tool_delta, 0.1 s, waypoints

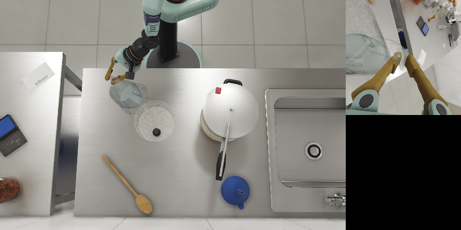R -231 1019 333, -67 63 -39, -73 -49 47, 9. Camera 1220, -1 98 19, 100 1 0

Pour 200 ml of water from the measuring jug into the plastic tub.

R515494486492497488491
